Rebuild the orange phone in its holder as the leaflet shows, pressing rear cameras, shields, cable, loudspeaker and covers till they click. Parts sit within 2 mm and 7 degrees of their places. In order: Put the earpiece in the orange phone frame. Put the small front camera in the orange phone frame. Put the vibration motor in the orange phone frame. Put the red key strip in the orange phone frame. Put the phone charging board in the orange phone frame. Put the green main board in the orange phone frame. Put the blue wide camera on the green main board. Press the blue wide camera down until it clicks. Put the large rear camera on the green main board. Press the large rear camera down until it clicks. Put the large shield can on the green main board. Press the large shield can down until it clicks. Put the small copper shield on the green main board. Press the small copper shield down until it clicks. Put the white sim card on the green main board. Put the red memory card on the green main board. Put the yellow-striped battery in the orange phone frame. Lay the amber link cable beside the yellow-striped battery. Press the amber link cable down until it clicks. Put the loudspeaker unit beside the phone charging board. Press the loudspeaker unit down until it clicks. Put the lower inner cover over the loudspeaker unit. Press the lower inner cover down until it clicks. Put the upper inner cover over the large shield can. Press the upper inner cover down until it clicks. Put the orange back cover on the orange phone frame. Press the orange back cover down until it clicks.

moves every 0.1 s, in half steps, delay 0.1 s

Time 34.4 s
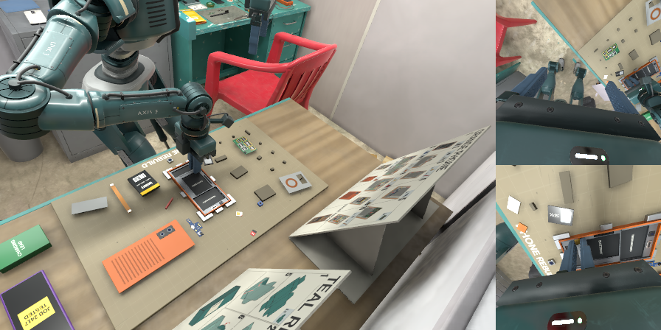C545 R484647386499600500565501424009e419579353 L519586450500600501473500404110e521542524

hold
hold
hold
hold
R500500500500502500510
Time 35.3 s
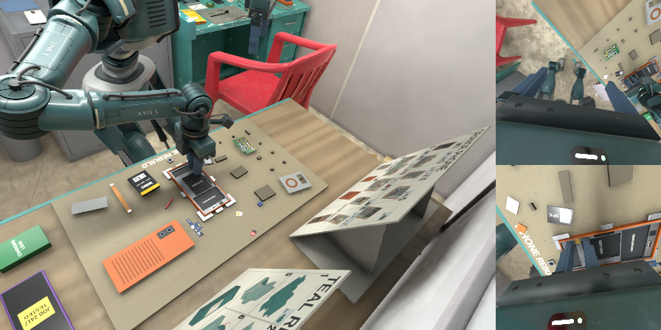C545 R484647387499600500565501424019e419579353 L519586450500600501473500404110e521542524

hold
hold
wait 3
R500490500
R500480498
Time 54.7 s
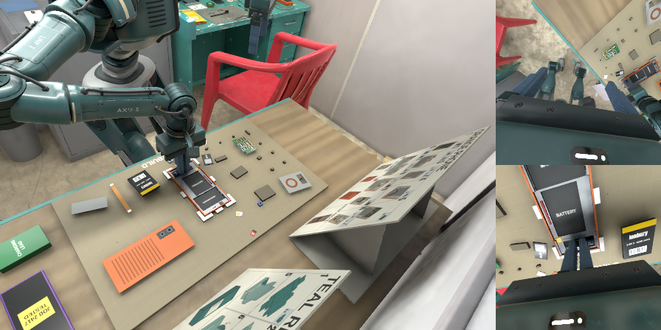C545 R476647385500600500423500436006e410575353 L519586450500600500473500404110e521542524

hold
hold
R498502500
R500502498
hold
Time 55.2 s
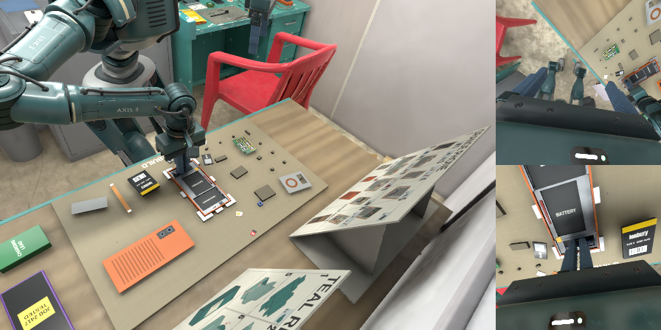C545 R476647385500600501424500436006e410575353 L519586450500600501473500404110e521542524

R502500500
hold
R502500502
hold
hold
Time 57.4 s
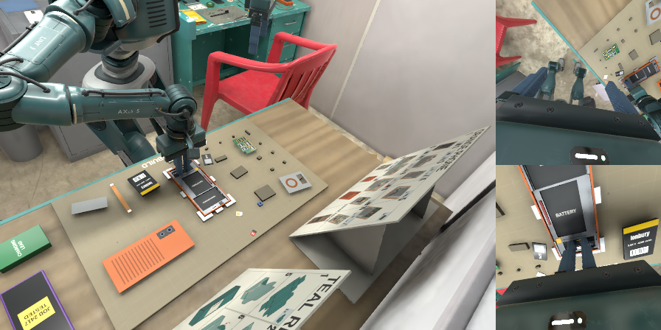C545 R476648385500600501423500436012e410575353 L519586450500600501473500404110e521542524

R500480500
R508476504
R520480511500500500540
R547488526500502500540
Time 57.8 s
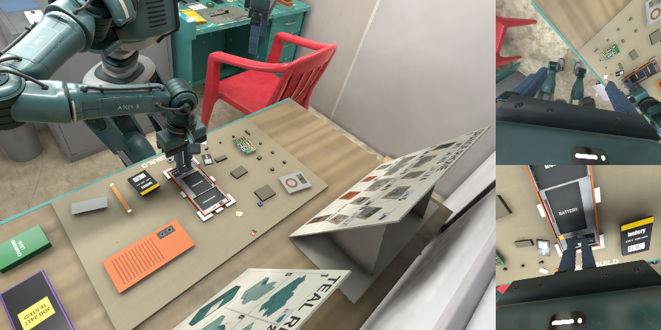C545 R478644386500600501423500436012e410575353 L519585450500600501473500404110e521542524

R575494541500504500538
R594498551500506500500
R602498555500506500500
R604498558500506500500
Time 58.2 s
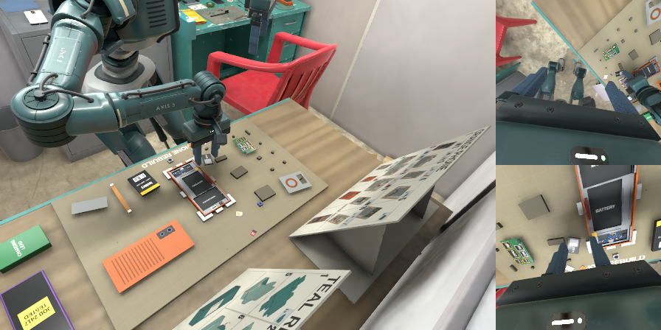C545 R494643395500600501421500438046e427583354 L519586450500600501473501404110e521542524

R604500558500506500500
R596502555500506500500e605518544
R584504549
R559506532500504498500
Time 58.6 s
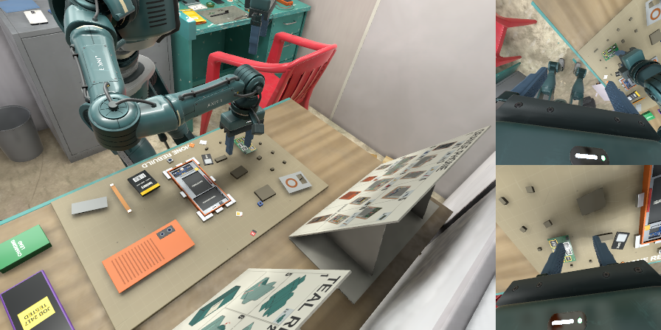C545 R517643408499600501419500442053e456590364 L519585450500600501473500404110e521542524

R531512517
R512512506
R504510502
R500506500
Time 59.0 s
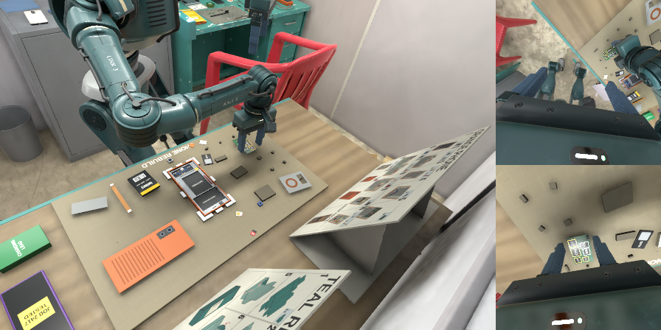C545 R521645410499600501418500443053e460592367 L519586450500600501473501404110e521542524

hold
hold
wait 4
R500504500
R500510500
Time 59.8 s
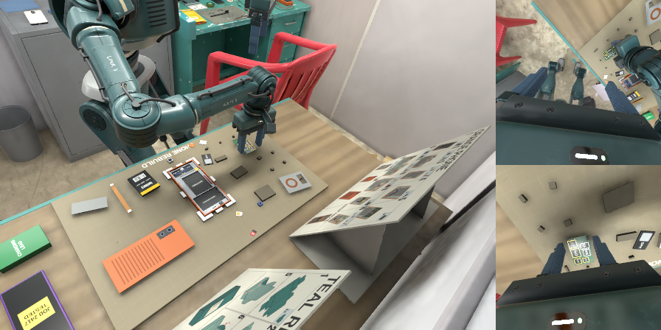C545 R521646410499600501418500443053e460592367 L519586450500600501473500404110e521542524

R500512500
R500510500
R500506500
hold
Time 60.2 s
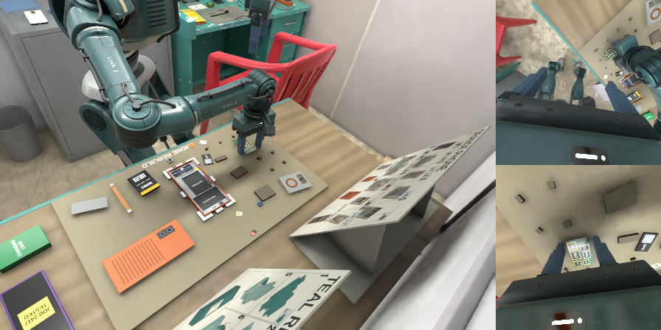C545 R521648410499600501418500443053e459593367 L519586450500600501473500404110e521542524

hold
R500500500498500500495
hold
R500500500500500500495
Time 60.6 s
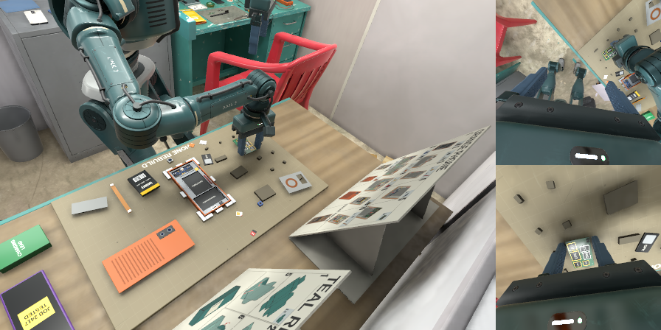C545 R521648410499600501418500443048e459593367 L519586450500600501473500404110e521542524

hold
R500500500500500500495
hold
hold
R500500500500500500505
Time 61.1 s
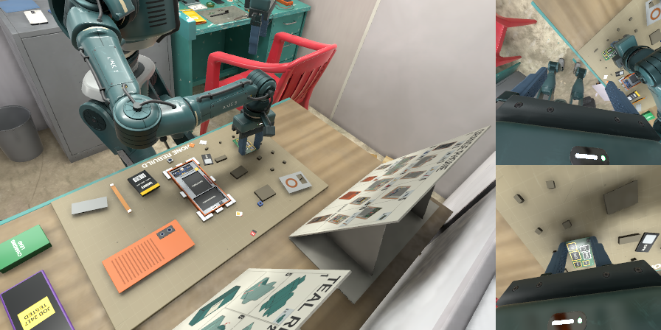C545 R521648410499600501418500443043e460593367 L519586450500600501473500404110e521542524

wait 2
R500488500
R500476498
R496472494500506500500
R490478486500514500500
R477486463498532502500
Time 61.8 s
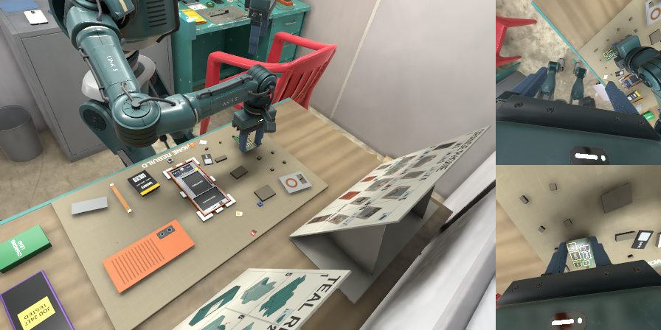C545 R521644410500600501417500444043e459592366 L519586450500600501473500404110e521542524

R462494439498550504500
R449500418496568504500
R441500404494580504500
R437500400492584504500
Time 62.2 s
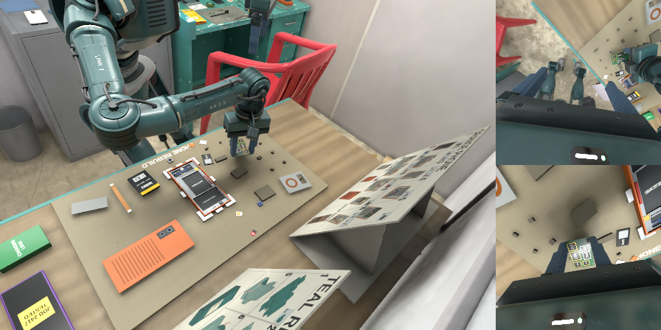C545 R512642395498600499402497483043e445589359 L519586450500600500473500404110e521542524

R437502400492584504500e421472471
R437504400492584504500
R441502400492584502500
R447506412490574502500
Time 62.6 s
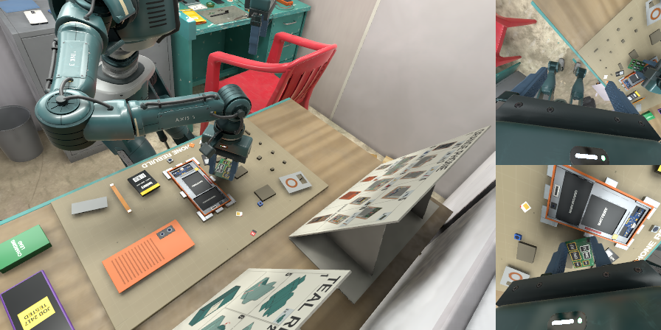C545 R500643376494600496407496537043e433585355 L519586450500600500473500404110e521542524

R454508426490562500500
R470510451494540500500
R485508475496520500500
R494504492498508500500
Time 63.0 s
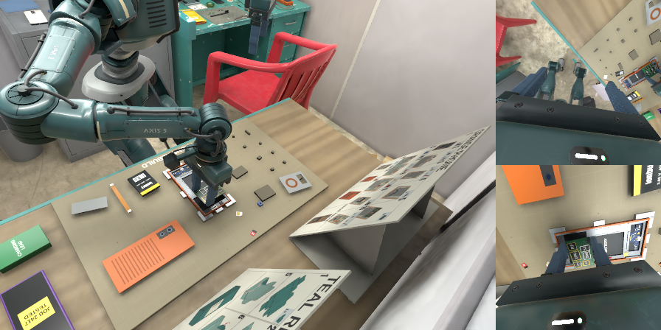C545 R491644361491599493432499574043e422581353 L519586450500600500473500404110e521542524

hold
hold
hold
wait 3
R502502500
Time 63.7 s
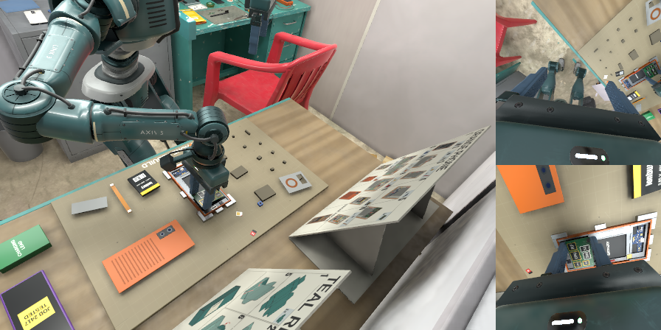C545 R490644360491599493435500576043e421581353 L519586450500600501473500404110e521542524

R502504500
R502508500
R502510498
R502508498
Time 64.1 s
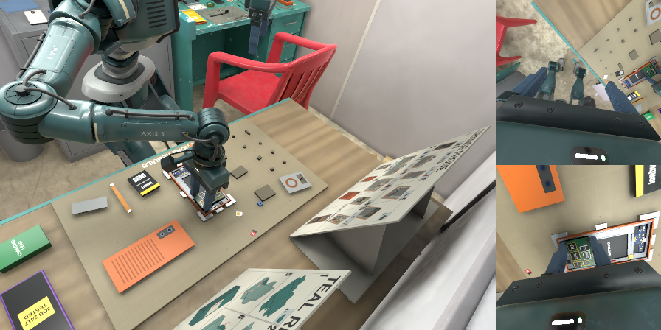C545 R490646360491599493435500576043e422581353 L519586450500600501473500404110e521542524

R502506500
R502504502498500502500
R502504502
hold
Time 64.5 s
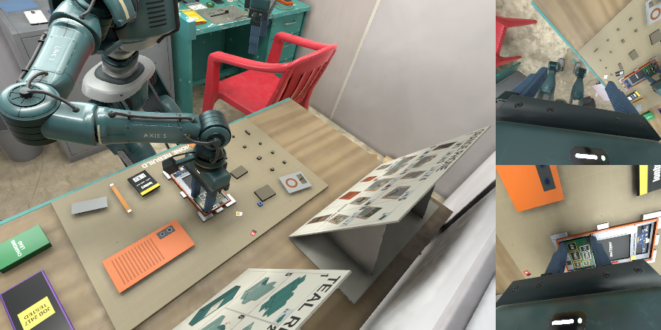C545 R491647360490599492435500576043e422582353 L519586450500600501473500404110e521542524

R500500500
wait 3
R500500500500500500510
R500500500500500500505
hold
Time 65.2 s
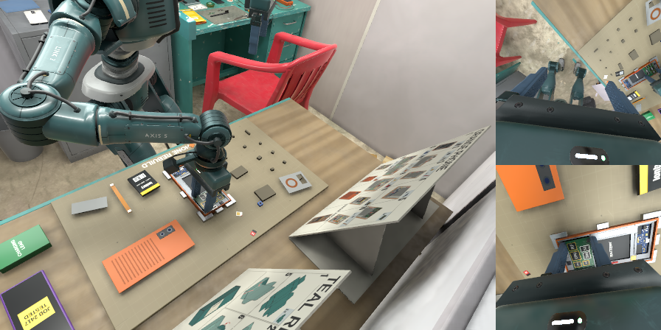C545 R491647360490599492435500576045e423582353 L519586450500600501473500404110e521542524

hold
hold
hold
hold
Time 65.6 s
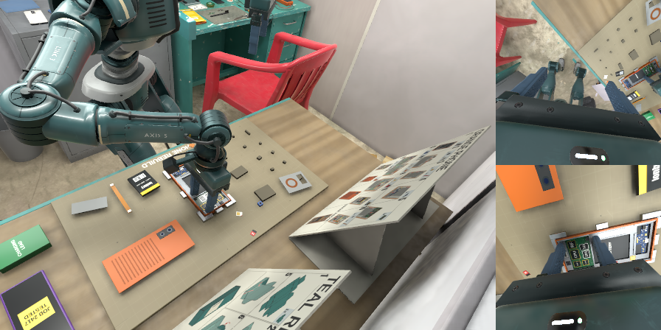C545 R491647360490599492435500576048e423582353 L519586450500600501473500404110e521542524

hold
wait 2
R500492500
R502484500
R518480503502502498500
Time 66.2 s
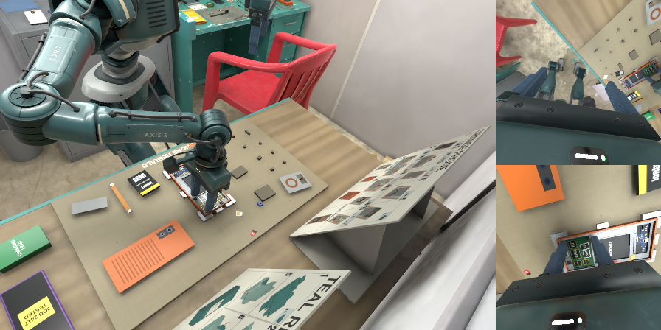C545 R491646360490599492435500576048e423582353 L519586450500600501473500404110e521542524

R542484503504504496495
R578490505504504494500
R608494506506506490495e589524517
R624498508508506490500e601522525
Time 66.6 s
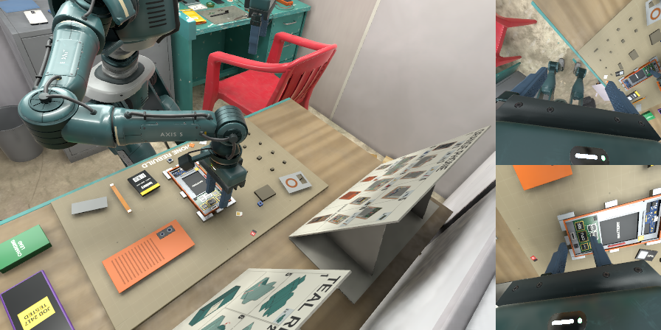C545 R506643361494600496438500578038e435585355 L519585450500600501473501404110e521542524

R620502506506506490495e599518531
R592510505504506492500e575514529
R560516504502504494495
R530516501
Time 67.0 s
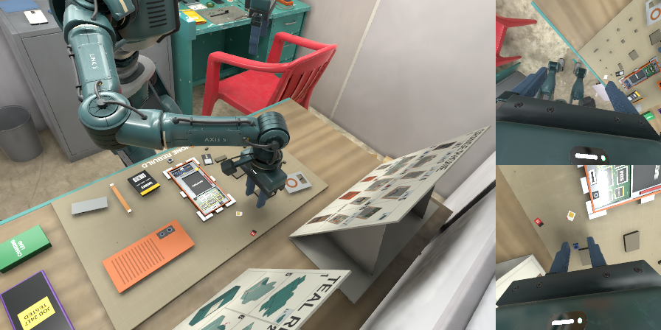C545 R525644362498600500441499581029e449588360 L520586450500600501474500404110e521542524

R510514500500500498495
hold
R498502498500500498497
hold
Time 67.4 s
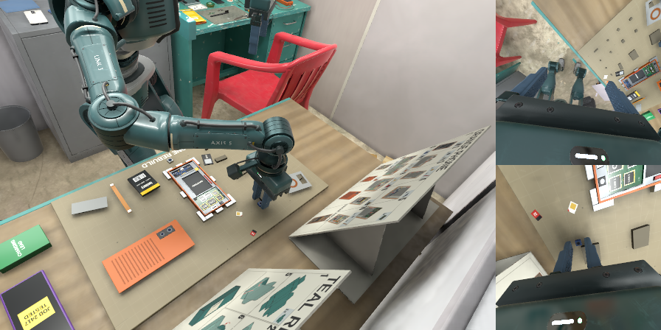C545 R527647362500600500441499581020e452589362 L519586450500600501473500404110e521542524

R500500500
hold
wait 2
R500504500
R500510500
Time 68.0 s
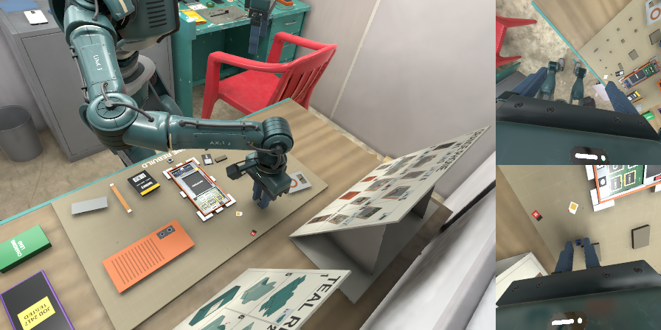C545 R527647362500600501441500581020e452589362 L519586450500600501473500404110e521542524

R500512500
R500510500
R500506500
hold
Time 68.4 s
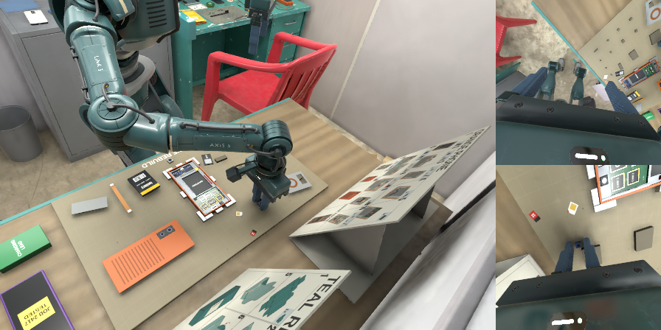C545 R527649362500600501441500581020e452590362 L519586450500600501473500404110e521542524

hold
hold
R498500500500502502480
hold
R500500500500500500500
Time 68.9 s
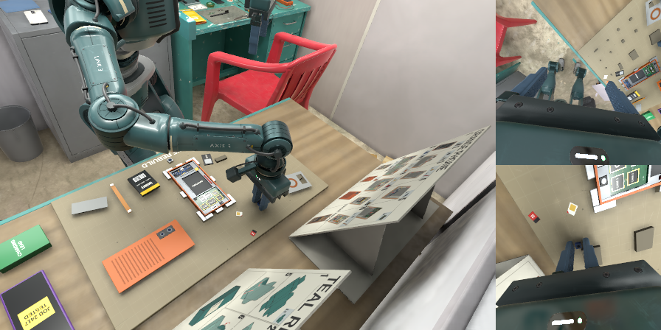C545 R527649362499600500442499581013e452590362 L519586450500600501473500404110e521542524

hold
hold
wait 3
R500486500
R498474500
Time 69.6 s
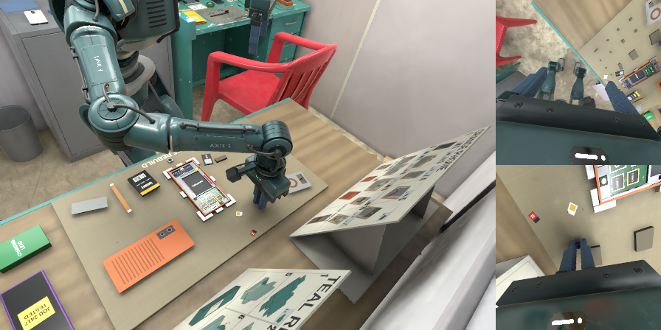C545 R527649362500600500441499581010e452590362 L519586450500600501473500404110e521542524

R486470504500498500500
R468476507
R438486512500496500500
R413494517500494500500
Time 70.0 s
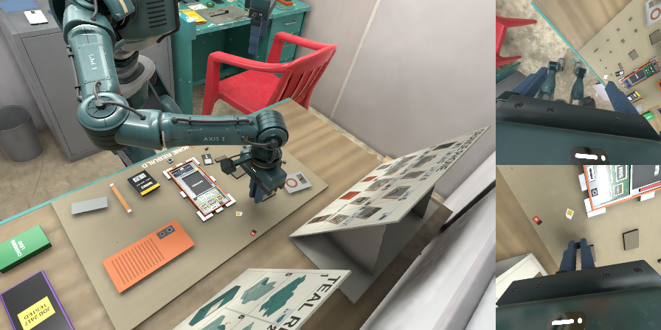C545 R522643363500600500441500580010e449588360 L519586450500600501473500404110e521542524

R401500521502492500500
R405504521502492502500
R425510517502494502500
R452514512
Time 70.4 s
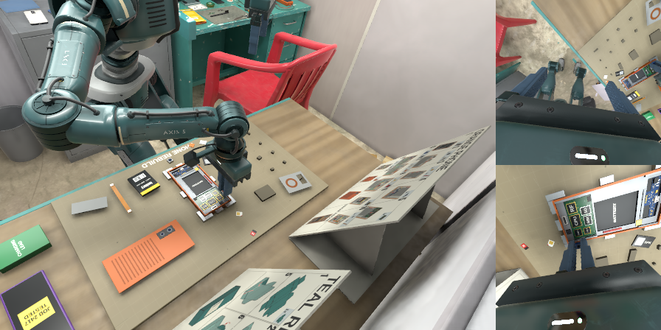C545 R501643367500600500436500577010e427584354 L519586450500600500473500404110e521542524

R478514505500498500500
R494512502
hold
hold
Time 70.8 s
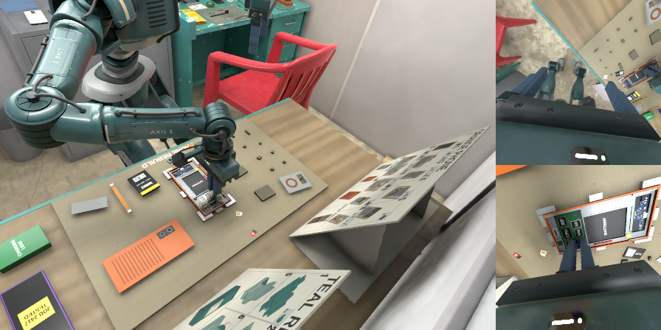C545 R498646368500600500435500576010e425584354 L519586450500600501473500404110e521542524

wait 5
R500502500
R500506500500502500500
R500508500
R500506500
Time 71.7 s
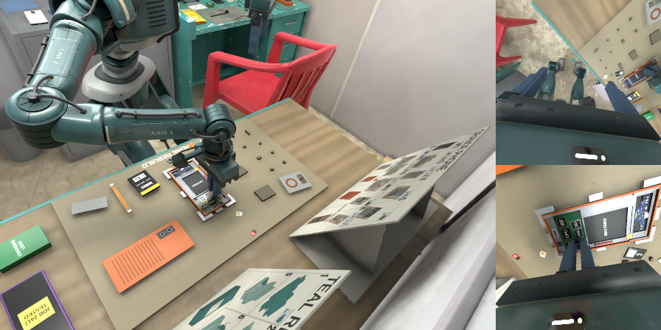C545 R498646368500600500436500577010e425584354 L519586450500600501473500404110e521542524

R500504500
hold
R502502500
hold
hold
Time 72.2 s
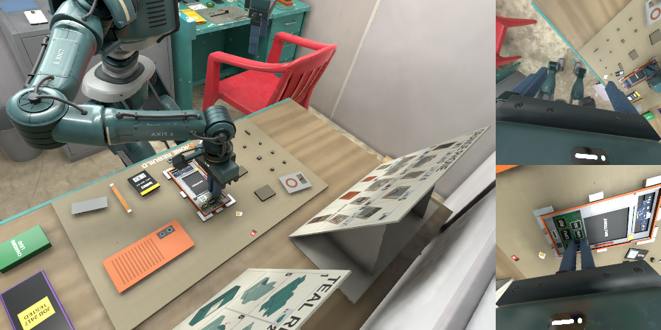C545 R498647368500600500436500577010e425585354 L519586450500600501473500404110e521542524

hold
hold
R500500500500500500510
R500500500500500500505
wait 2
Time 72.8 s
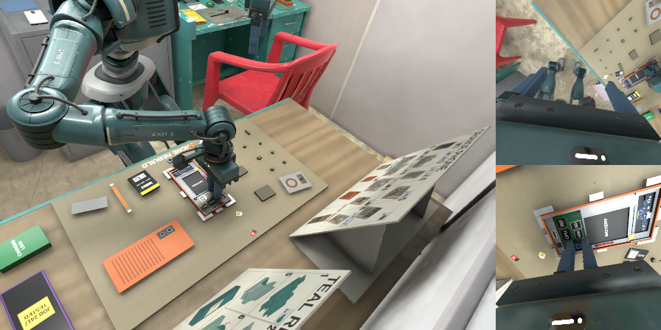C545 R498647368500600500436500577015e425585354 L519586450500600501473500404110e521542524

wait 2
R500492500e500490498
R500488500
R502490502
hold
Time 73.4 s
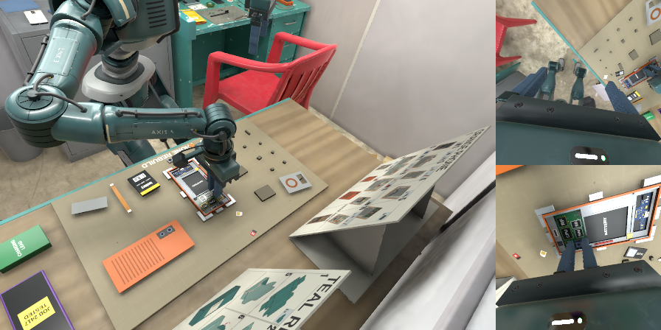C545 R498646368500600500436500577015e425583354 L519586450500600501473500404110e521542524

R502500502
R502500502500500500485
hold
R500500500
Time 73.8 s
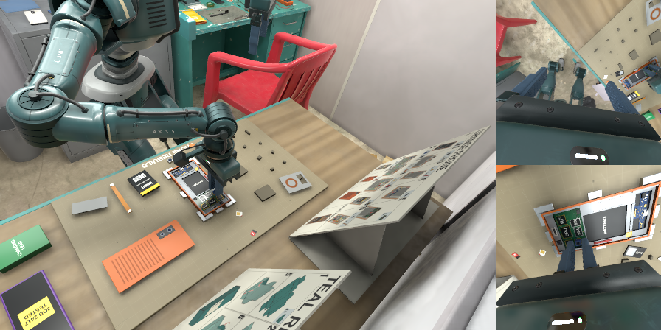C545 R499646369500600500436500577010e425583354 L519586450500600501473500404110e521542524

hold
hold
R500504500
R500508500
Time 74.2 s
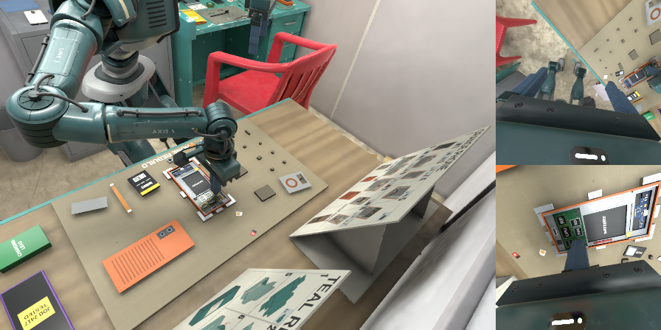C545 R499646369500600500436500577000e425583354 L519586450500600501473500404110e521542524

R500510500
R500512500
R500516500
R500518500
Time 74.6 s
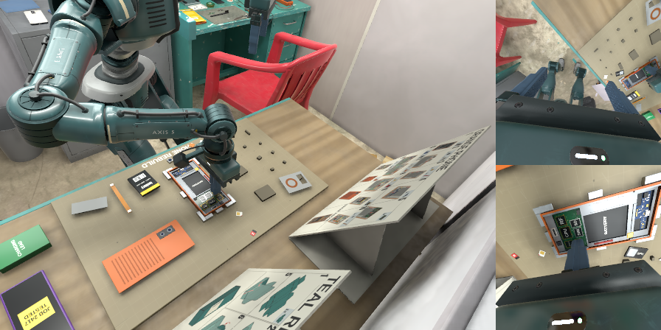C545 R499647369501600500436501577000e425584354 L519585450500600500473500404110e521542524

hold
R500518500
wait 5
R500506500
R500492500
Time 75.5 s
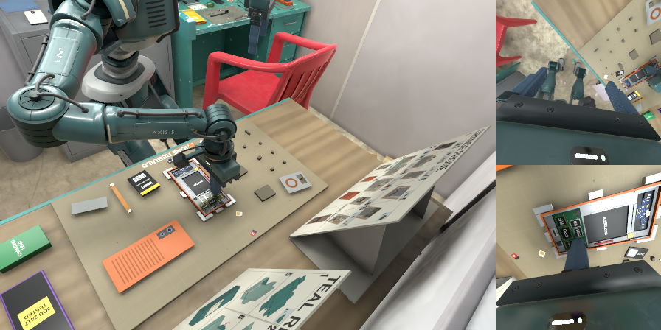C545 R499647369501600500436501577000e426584354 L519585450500600500473500404110e521542524

R498482502502496500500
R492476506500490500522
R482482513500474500500
R471490523500456500500
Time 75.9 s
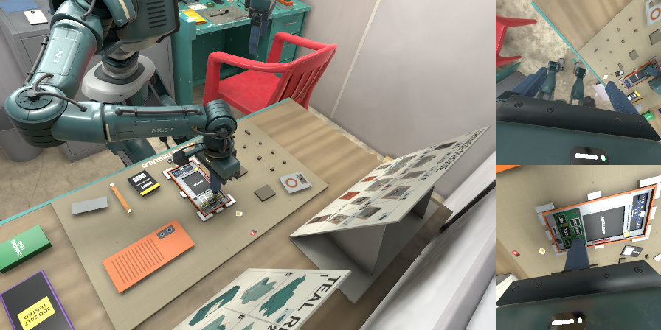C545 R498644369500600500433500575000e425583353 L519585450500600501474500404110e521542524

R457498533500436500500
R449500540500422500500
R442500544500414500500
R442500544500414500500
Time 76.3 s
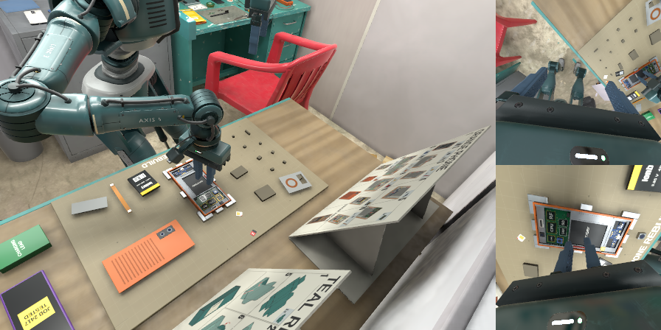C545 R490642375500600500408500539022e418580353 L519585450500600501473500404110e521542524

R442502546500414500500
R444500546500414500500
R444500544502414502500
R445500542502418502500
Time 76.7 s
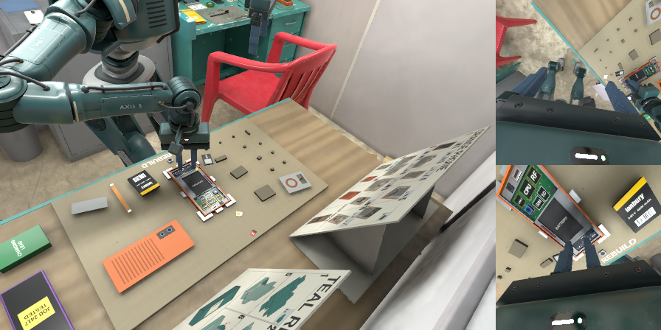C545 R478642385501600500403501477022e410576353 L519586450500600501473500404110e521542524

R453502536500430500500
R463506529500444500500
R477512517500464500500
R488516510502482502500
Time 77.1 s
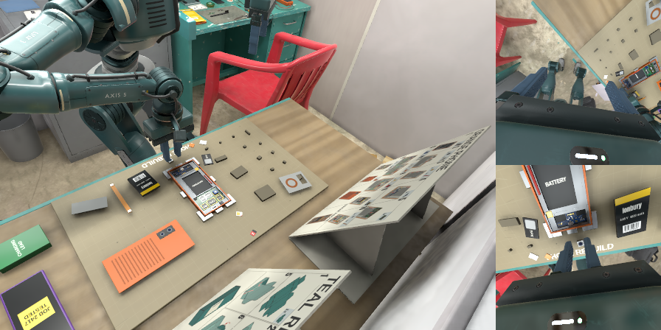C545 R467643393500600501430501429022e405572354 L519586450500600501473500404110e521542524

R496516504500494502500
R500514502500498500500
R500508500
hold
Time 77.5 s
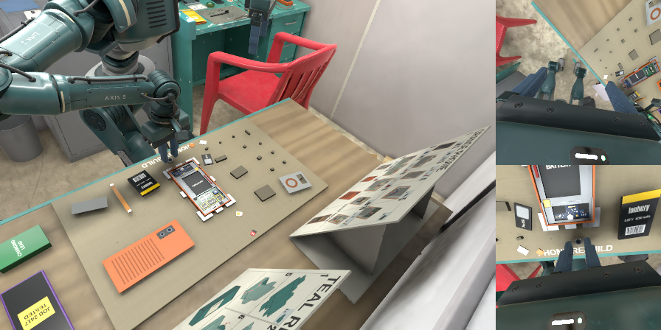C545 R466646394499600501434500425022e405573354 L519586450500600501473500404110e521542524

hold
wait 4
R500504500
R502508500500502500500
R502510500
